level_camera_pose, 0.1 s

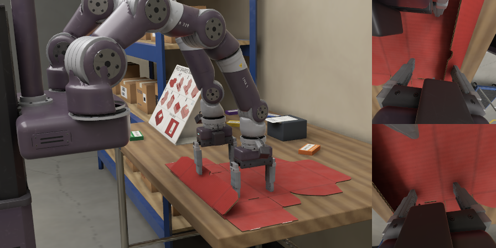R 171 479 1244, 0 100 0, 93 0 36, 94. L 75 442 1338, 3 100 0, -96 3 -26, 94. Base. Camera 494, -1 23 97, 100 3 0
R543620561500600500593500536094 L519611584503600500404503474094 B500500500

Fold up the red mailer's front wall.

R542623561500600500593500537094 L520612585505600500404505474094
